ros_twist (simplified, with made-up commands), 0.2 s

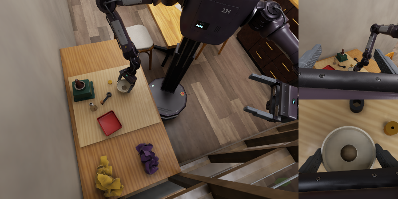R 330 -391 873, 42 -27 -86, -54 -84 0, 103. L 529 119 1463, -12 -99 -7, -99 12 7, 110. Base. Camera 818 -190 1852, -41 0 -91, -24 97 11

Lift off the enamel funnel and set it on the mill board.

right_twist: {linear: {x: -0.003, y: 0.000, z: -0.006}, angular: {x: 0.00, y: 0.00, z: 0.00}}
right_gripper: {position: 0.110}
left_twist: {linear: {x: -0.002, y: 0.001, z: 0.001}, angular: {x: 0.00, y: 0.00, z: 0.00}}
left_gripper: {position: 0.110}
cmd_vel: {linear: {x: 0.000, y: 0.000}, angular: {z: 0.00}}
